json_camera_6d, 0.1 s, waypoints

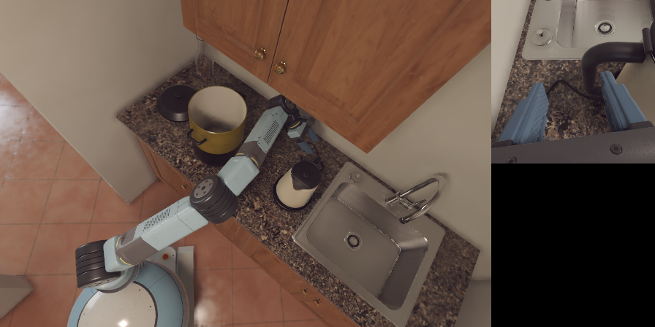R 274 -78 1095, 62 63 46, -47 77 -43, 58. Camera 1123, 11 -44 -89
{"arm": {"position": [0.274, -0.078, 1.095], "rotation": [0.627, -0.059, -0.777, -0.466, 0.771, -0.435], "gripper": 0.058}}

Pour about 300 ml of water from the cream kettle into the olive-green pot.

{"arm": {"position": [0.289, -0.028, 1.129], "rotation": [0.598, 0.087, -0.797, -0.634, 0.660, -0.403], "gripper": 0.058}}
